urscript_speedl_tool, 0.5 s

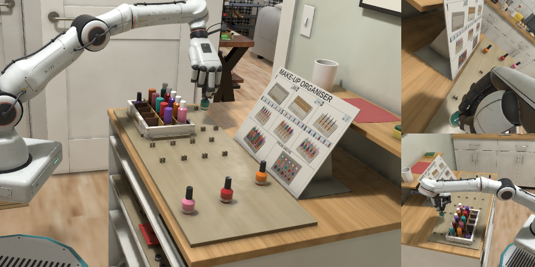R 67 536 1599, -4 99 10, 38 11 -92, 7, tips 22 52 176, 34 79 178, 9 80 178, -14 57 87, -30 57 78. Camera 668, 3 40 92, 100 -8 0

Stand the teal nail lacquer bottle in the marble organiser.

speedl(in_tool([-0.125, -0.064, -0.158, 0.40, 0.10, 0.40]), a=5)
rq_move(255)
set_thumb([-0.001, 0.004, 0.000])
set_index([0.000, -0.002, 0.000])
set_middle([0.000, -0.002, 0.000])
set_ring([0.000, 0.004, -0.009])
set_little([-0.002, 0.003, -0.010])
